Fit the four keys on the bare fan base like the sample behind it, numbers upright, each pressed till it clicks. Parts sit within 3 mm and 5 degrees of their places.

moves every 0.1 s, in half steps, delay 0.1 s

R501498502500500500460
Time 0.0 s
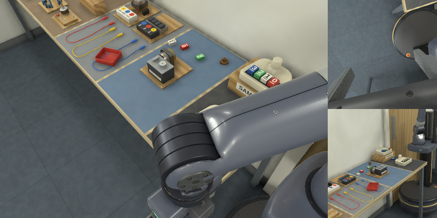C552 R505622281500600500578500562110e585537297

R509504513500496500460
R519510532498492499460
R533518556496486499460
R542526577497480497460
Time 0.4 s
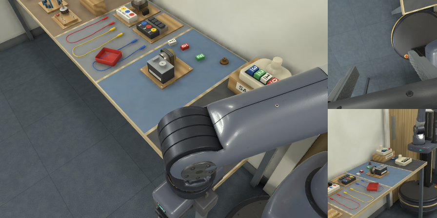C552 R509624287501600499575500567083e588536299

R549530589499476496467
R551530592499476498500
R551530590497476497500
R551532590497474495500
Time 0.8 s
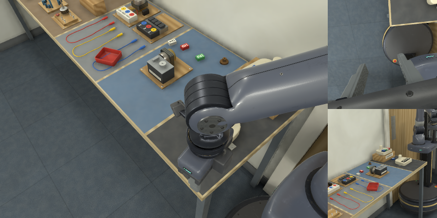C552 R518630304503600497563501577052e593535302

R551532592499474496500
R550532594499476496500
R550530594499476496500
R549530591499476496500
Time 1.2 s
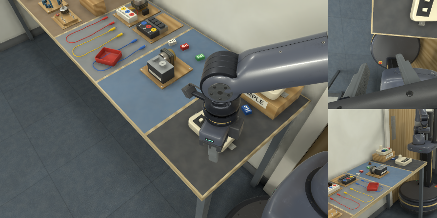C552 R530638326507600496546501589050e595535305

R551532592499474496500
R551532592502474494500
R551530592502476494500
R550532594499476496500
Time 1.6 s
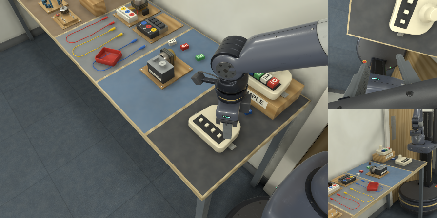C552 R540644343511599496530500595050e593535309

R549532596499474496500
R548530593502474494500
R550532594502476494500
R549532596502476494500
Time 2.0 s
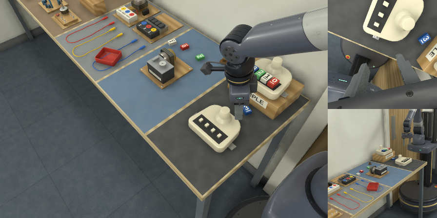C552 R551651363514599497512501599050e589537317

R548534593502474494500
R547538591503474495500
R544550586503476495500
R538566576502476494500
